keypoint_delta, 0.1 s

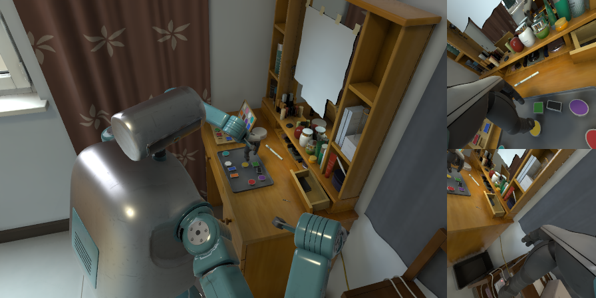R 242 651 389, 0 100 0, 76 0 65, 96, tips 15 -12 123, 21 106 124, 4 106 125. L 122 817 946, 0 100 0, -63 0 -77, 22, tips 15 -21 124, 15 -72 125, 7 -44 74. Base. Camera 877, 0 64 77, 100 0 0

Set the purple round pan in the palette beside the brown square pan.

R500500500 L524505454498500502502500498t500500500m500500499 B500500500
